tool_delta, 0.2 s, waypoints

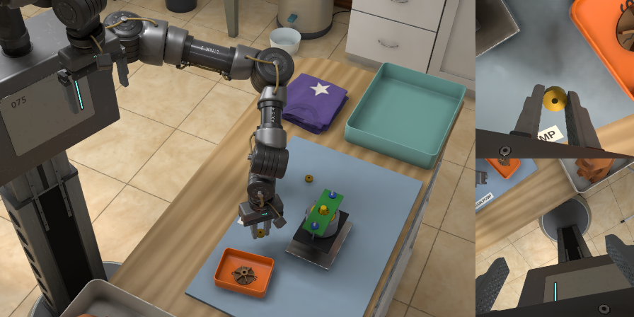R -283 808 967, 0 100 0, -73 0 -69, 110. L 54 1379 1052, 0 100 0, -94 0 -33, 25. Base. Camera 2281, 0 72 70, 100 1 0

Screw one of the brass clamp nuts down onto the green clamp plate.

R499500500 L506492446500500479494
